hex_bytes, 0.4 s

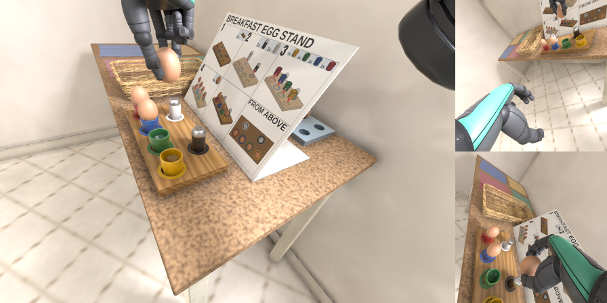R -95 100 330, 10 99 12, 13 -13 98, 37, tips 15 20 124, 24 71 125, 6 73 125, -10 43 56, -22 41 51. L -420 117 21, 1 100 1, -5 1 -100, 62, tips 15 -8 124, 24 -85 126, 6 -85 125, -10 -41 66, -22 -39 59. Base. Head -18 20. Camera 1105, 7 65 76, 99 -11 0

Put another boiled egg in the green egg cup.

98471AB437887A28D9C4380080080080080080080080080080080080080080080080080080080080080059D800800800800800800800800800800800800800800800800800800800800
